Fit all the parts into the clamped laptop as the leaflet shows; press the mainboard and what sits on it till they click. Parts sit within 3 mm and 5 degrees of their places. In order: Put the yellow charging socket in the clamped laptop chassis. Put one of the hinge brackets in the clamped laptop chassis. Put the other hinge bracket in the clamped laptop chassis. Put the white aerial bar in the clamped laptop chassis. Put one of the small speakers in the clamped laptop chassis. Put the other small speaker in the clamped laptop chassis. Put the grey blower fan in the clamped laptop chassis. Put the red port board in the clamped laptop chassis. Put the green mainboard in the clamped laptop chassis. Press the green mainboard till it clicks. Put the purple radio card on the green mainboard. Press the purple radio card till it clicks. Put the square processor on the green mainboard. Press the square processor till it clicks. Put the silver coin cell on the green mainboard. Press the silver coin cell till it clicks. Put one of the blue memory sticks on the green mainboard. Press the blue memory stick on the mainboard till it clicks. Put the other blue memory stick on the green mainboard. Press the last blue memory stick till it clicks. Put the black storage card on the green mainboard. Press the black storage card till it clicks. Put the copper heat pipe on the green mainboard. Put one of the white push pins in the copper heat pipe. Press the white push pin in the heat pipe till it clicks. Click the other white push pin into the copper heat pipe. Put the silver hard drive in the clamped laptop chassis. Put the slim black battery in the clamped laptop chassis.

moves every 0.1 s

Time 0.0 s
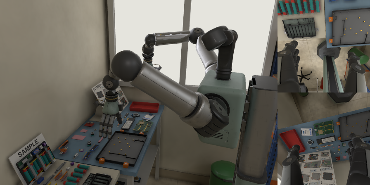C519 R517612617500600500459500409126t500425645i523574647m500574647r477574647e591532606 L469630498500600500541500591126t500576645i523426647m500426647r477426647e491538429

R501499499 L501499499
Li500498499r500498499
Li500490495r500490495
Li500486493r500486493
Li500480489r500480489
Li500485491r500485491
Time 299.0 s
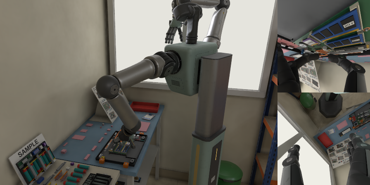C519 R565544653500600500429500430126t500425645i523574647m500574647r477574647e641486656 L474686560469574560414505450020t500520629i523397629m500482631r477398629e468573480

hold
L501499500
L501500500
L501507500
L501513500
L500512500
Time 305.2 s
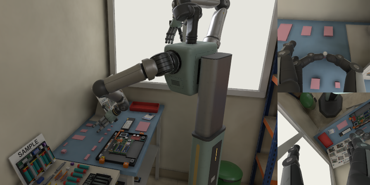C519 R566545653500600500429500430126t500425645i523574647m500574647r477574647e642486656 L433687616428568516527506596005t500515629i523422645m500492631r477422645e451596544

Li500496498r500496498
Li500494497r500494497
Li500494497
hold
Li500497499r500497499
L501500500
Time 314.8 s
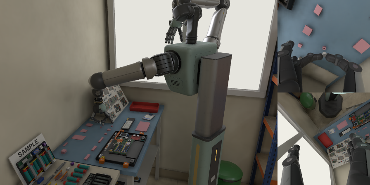C519 R565545653500600500429499430126t500425645i523574647m500574647r477574647e642486655 L433683617503600501403503475005t500514630i523419644m500491631r477419644e448587549

Li500486492r500488493
Lr500486491
Li500486491r500486491
Li500490492r500488491
Li500492493r500489491
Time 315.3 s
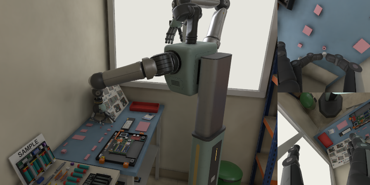C519 R566545653500600500429500430126t500425645i523574647m500574647r477574647e642486655 L433683617503600501403503475005t500514630i523403634m500491631r477404634e448587549

Li500493494
hold
hold
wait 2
L506498492500496500500
L511497483500490500500e497496482
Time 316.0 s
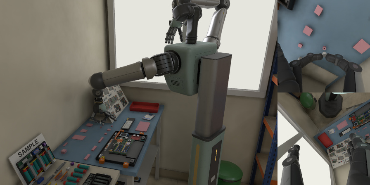C519 R565545653500600500429499430126t500425645i523574647m500574647r477574647e642486655 L434683616503600501404503473005t500514630i523396628m500491631r477396628e448587548

L516498473499478500500e497495473
L519498469499468500500e497493472
L522500466498463500500e498493472
L522500465498461500500
L522500465498460500500
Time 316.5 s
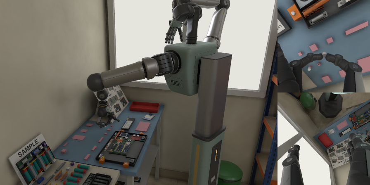C519 R566545653500600500429499430126t500425645i523574647m500574647r477574647e642486656 L444683599502600500434502425005t500514630i523396628m500491631r477396628e447584532

L521500465497461500500
L521500466497461500500
L522500465498460500500
L522500465498460500500
L522500465498461501500
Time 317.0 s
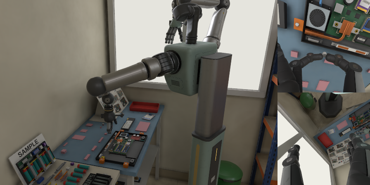C519 R565545653500600500429499430126t500425645i523574647m500574647r477574647e641486656 L456684581503600498502498400005t500514630i523396628m500491631r477396628e450584515

L522500466498462501500
L521500467497462501500
L519500470497465501500e506491479
L517501474498471501500
L513503481499480500500
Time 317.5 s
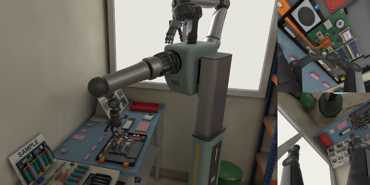C519 R565545653500600500429500430126t500425645i523574647m500574647r477574647e641486656 L466684564503600496562495422005t500514630i523396628m500491631r477396628e454580502

L509505487499489500500
hold
L502500498500499500500
hold
hold
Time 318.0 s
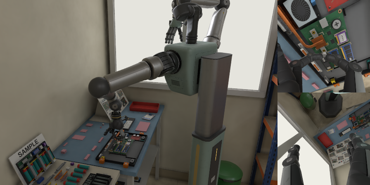C519 R565545653500600500429500430126t500425645i523574647m500574647r477574647e641486656 L468686561504600496570494428005t500514630i523396628m500491631r477396628e456580500

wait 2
L501501500
L501503501
L502503500
L502502500
L501503500
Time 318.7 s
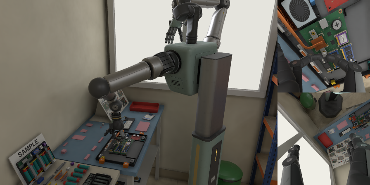C519 R565545653500600500429500430126t500425645i523574647m500574647r477574647e641486656 L468687561504600496569494428005t500514630i523396628m500491631r477396628e455581500

L501503500
L501502500
hold
hold
L501504499
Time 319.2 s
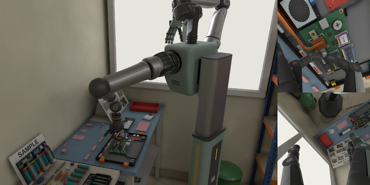C519 R566545653500600500429500430126t500425645i523574647m500574647r477574647e641486656 L468688561504600496569494428005t500514630i523396628m500491631r477396628e455581501

L501506499
L501506499
hold
L500504500
Lt500486491
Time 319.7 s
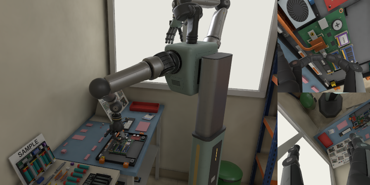C519 R566545653500600500429499430126t500425645i523574647m500574647r477574647e641486656 L469689561504600496569494428005t500514630i523396628m500492629r477396628e456582501

hold
L500503501
L499503501
Lm500522485
L499503502
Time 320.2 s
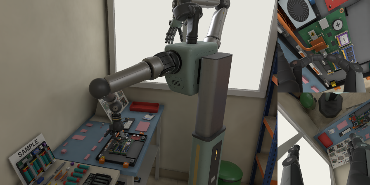C519 R566545653500600500429499430126t500425645i523574647m500574647r477574647e641486656 L468689561504600495569494428005t500516630i523396628m500493629r477396628e455582501

hold
hold
L500502500
L500501500
L501500499
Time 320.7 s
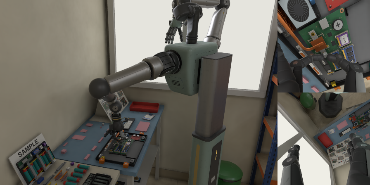C519 R565545653500600500429499430126t500425645i523574647m500574647r477574647e641486656 L468689561504600495569494428005t500516630i523396628m500493629r477396628e455582501

hold
hold
Lt500488493m500517489
L501499500t500496498m500506497
Lt500501500m500501500
Lm500499500
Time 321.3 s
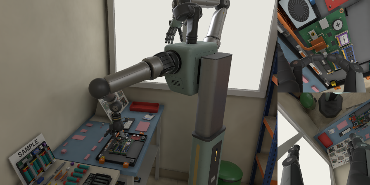C519 R565545653500600500429500430126t500425645i523574647m500574647r477574647e641486656 L468688561504600496569494428005t500516630i523396628m500493629r477396628e455581501

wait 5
L501500500
hold
Lt500501500
hold
hold
L501500501
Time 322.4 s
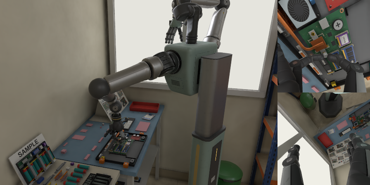C519 R565545653500600500429500430126t500425645i523574647m500574647r477574647e641486656 L468689561504600496569494428007t500517630i523396628m500493629r477396628e455582501

L500500502
hold
Lt500500501
Lt500499501
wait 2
L501502500
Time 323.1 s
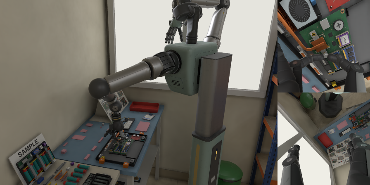C519 R565545653500600500429500430126t500425645i523574647m500574647r477574647e641486656 L468689562504600496569494428007t500518630i523396628m500492629r477396628e455582501

L500503501
hold
L500502501t500499501
hold
hold
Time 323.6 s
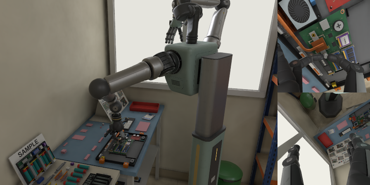C519 R566545653500600500429499430126t500425645i523574647m500574647r477574647e641486656 L468689562504600495569494428007t500518630i523396628m500492629r477396628e455582501

Lt500501501m500497500
Lt500505500m500492500
Li500501501m500491501r500501501
Lt500504500
hold
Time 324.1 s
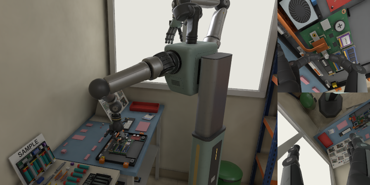C519 R565545653500600500429500430126t500425645i523574647m500574647r477574647e641486656 L468690562504600496569494428019t500522630i523397628m500484630r477397629e455582502

Lt500501500
L501499499
L501498499
L501496500t500499500
L501493500t500498500
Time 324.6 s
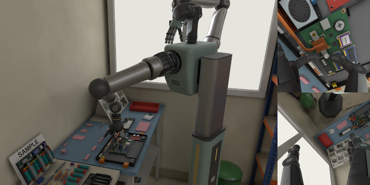C519 R565545653500600500429500430126t500425645i523574647m500574647r477574647e641486656 L468689562504600496569494428021t500523629i523397629m500483630r477397629e455582501

L501492500t500497500
L501494500
hold
hold
hold
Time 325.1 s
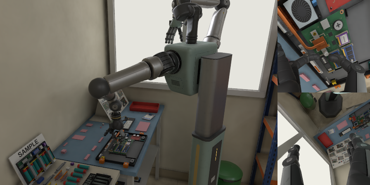C519 R565545653500600500429500430126t500425645i523574647m500574647r477574647e641486656 L468687562504600496569494428019t500520629i523397629m500483630r477397629e455581501

L502498499502500502500t500497500m500503501
L503497498503500503500t500495500m500504501
L504497496503500503500m500505500
L504498497503500502500t500496500m500505500
L503499498502500501500t500496500m500505500
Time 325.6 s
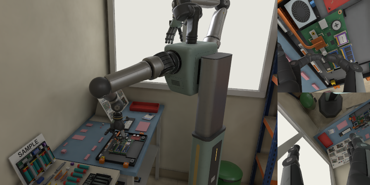C519 R566545653500600500429500430126t500425645i523574647m500574647r477574647e641486656 L469686561500600500570500428008t500515630i523397629m500489631r477397629e457579497

L501501499t500496500m500505500
L500502500t500496499m500505499
L501502501t500496499m500505500
L501502501t500495499
L500503500m500502500
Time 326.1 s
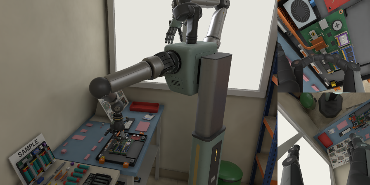C519 R565545653500600500429500430126t500425645i523574647m500574647r477574647e641486656 L469688561500600501570501428000t500510629i523397629m500495631r477397629e457579497

L500503500t500495500
L500504500t500493495i500502502m500513492r500503502
L501504500t500486489i500505504m500524481r500506505
Lt500481484i500508506m500531470r500506505
Li500506505m500531472r500506505
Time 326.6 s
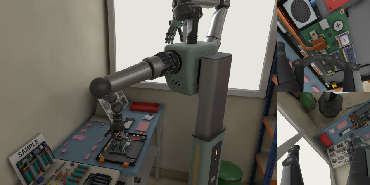C519 R566545653500600500429499430126t500425645i523574647m500574647r477574647e641486656 L469688561500600501570501428000t500507627i523403634m500496629r477403634e457580497

Lt500482486i500506505r500506505
Li500507505r500507505
L500504498r500507504
L499506498i500505503r500507504
L499508498i500506503r500507504
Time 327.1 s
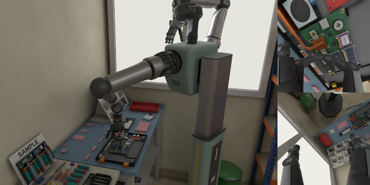C519 R566545653500600500429499430126t500425645i523574647m500574647r477574647e641486656 L468688561500600501569501428000t500507627i523412640m500496629r477413640e457580497

L500509498i500506503r500507504
Li500506503r500507504
Li500507504
Lr500503501
hold
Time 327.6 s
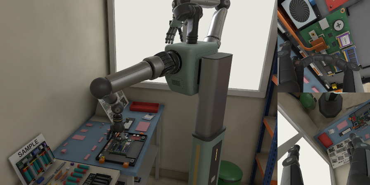C519 R566545653500600500429499430126t500425645i523574647m500574647r477574647e641486656 L468689561499600502569502428000t500507627i523414641m500496629r477421645e457580497

L499506498i500506503r500502500
L499509498i500505503
L499512498
hold
L498512498i500504502
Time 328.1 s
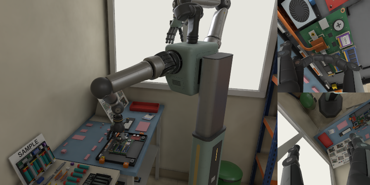C519 R566545653499600500429499430126t500425645i523574647m500574647r477574647e641486656 L468689561498600503569503428000t500507626i523414642m500496628r477423645e458580496

Lm500530474
hold
L499510498t500482487m500529474r500499500
L500503499t500488492i500499499m500521483r500493497
L500494501t500501499i500490494m500502496r500483490
L497491508t500511502i500491494m500487501r500482489
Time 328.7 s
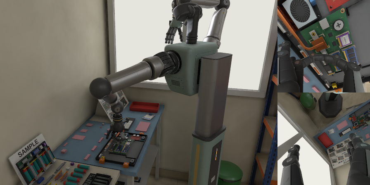C519 R565545653500600500429500430126t500425645i523574647m500574647r477574647e641486656 L468688562499600501569502428000t500509626i523408638m500495628r477412639e457580497

L493492516t500512503i500487490m500486502r500482488
L491496524500500501500i500494495
L487497532501500502500t500505501
L483498539502500502500e489509530
L480499544503500502500i500496497
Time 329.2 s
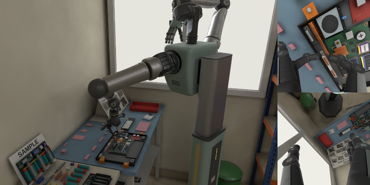C519 R566545653500600500429500430126t500425645i523574647m500574647r477574647e641486656 L460686578497600503569504428018t500519628i523402634m500483630r477398629e453584507

L479499545502500503500i500496496
L479499545502500503500
L479498546503500503500i500497497
L480498545503499502500
L480498546503499502500
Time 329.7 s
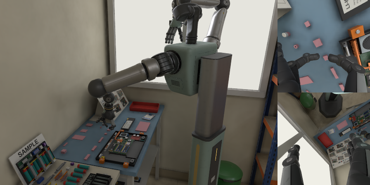C519 R565545653500600500429500430126t500425645i523574647m500574647r477574647e641486655 L447686603493599508570510429019t500520629i523398630m500482631r477398629e449590526

L480498545502500503500e498503539
L482499541502500503500e499501536
L483499537502500502500
L486499529502500502500
L489499524502500502500
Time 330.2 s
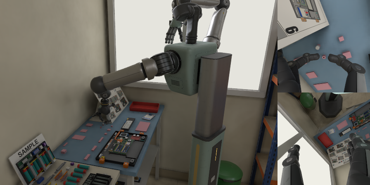C519 R565545653500600500429499430126t500425645i523574647m500574647r477574647e642486656 L438686623490599511569515429019t500520629i523398629m500482631r477398629e449591544

L493502517
L495504511501500501500
L498502505
L500500502
hold
hold
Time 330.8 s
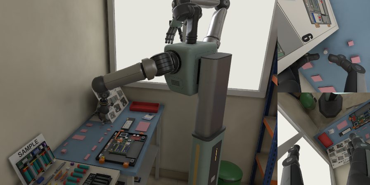C519 R565545653500600500429500430126t500425645i523574647m500574647r477574647e642486656 L435687627489599512569516430019t500520629i523398629m500482631r477398629e449592549

hold
L501505499
L501511498
L501510498
L501506499
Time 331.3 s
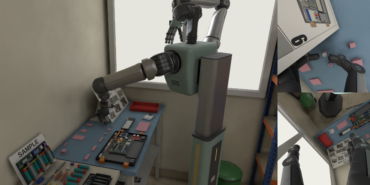C519 R565545653500600500429499430126t500425645i523574647m500574647r477574647e642486656 L435691627489599512569516430019t500520629i523398629m500482631r477398629e450594549

L501503500
hold
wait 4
L500498499
hold
hold
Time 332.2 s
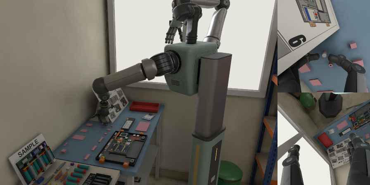C519 R566545653500600500429499430126t500425645i523574647m500574647r477574647e642486656 L435691627489599512569516430019t500520629i523398629m500482631r477398629e450594549

L501499499
hold
Lt500498500m500502500
Lt500495500m500505500
hold
Lt500496500m500505500
Lt500497500m500505500
Lt500497500m500505500
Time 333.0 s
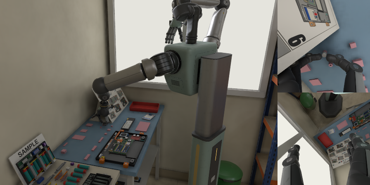C519 R566545653500600500429499430126t500425645i523574647m500574647r477574647e642486656 L435691627489599512569516430008t500515629i523398629m500489631r477398629e450594549

Lt500497500m500505500
Lt500501500m500501500
Lt500495497i500502502m500510494r500501501
Lt500490493i500505504m500518487r500504504
Lt500485490i500506505m500523482r500507506
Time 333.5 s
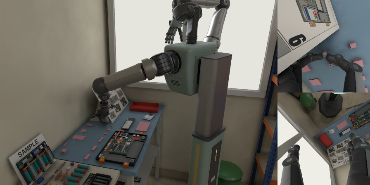C519 R566545653500600500429499430126t500425645i523574647m500574647r477574647e642486656 L435691627489599512569516430005t500514629i523399630m500490631r477398630e450594549

L501497499i500506505r500507506
L501495500t500484490i500506505m500524482r500507505
L500491500i500507505r500507505
L501487500t500484489i500507504
L501484499i500507504r500506504
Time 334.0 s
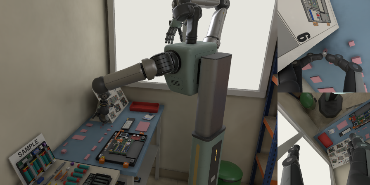C519 R565545653500600500429499430126t500425645i523574647m500574647r477574647e642486656 L435688627489599512569516430005t500513629i523410639m500490631r477409639e450593549

L501483499i500507504r500505503
L501488500i500507504
Li500507504r500503502
Li500506503r500503501
hold
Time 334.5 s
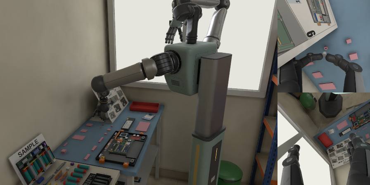C519 R565545653500600500429499430126t500425645i523574647m500574647r477574647e642486656 L435683627489599512569516430005t500513629i523421645m500490631r477416643e449591548

Li500493496r500492495
Li500485491r500486491
Li500485491r500486490
Li500486490r500490492
Li500487489r500491493
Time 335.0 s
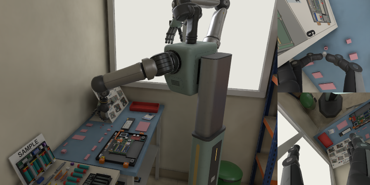C519 R565545653500600500429500430126t500425645i523574647m500574647r477574647e642486656 L435683627489599512569516430005t500513629i523405635m500490631r477402633e449591548

Li500487489
hold
Li500494494
hold
hold
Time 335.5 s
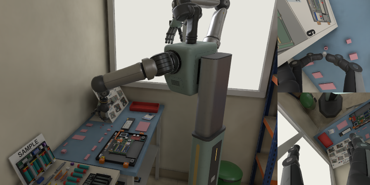C519 R566545653500600500429499430126t500425645i523574647m500574647r477574647e642486656 L435683627489599512569516430005t500513629i523393625m500490631r477397628e449591548

L506497492
L511496484
L517498475e497496479
L522499470
L526500464
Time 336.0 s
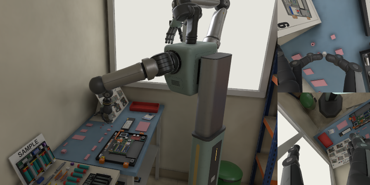C519 R566545653500600500429499430126t500425645i523574647m500574647r477574647e642486656 L443683616489599512569517430005t500513629i523394626m500490631r477397628e448590539

L527500461500501500500
L527501462498508500500
L524500467497517500500
L520500472495526501500
L517501475494533501500
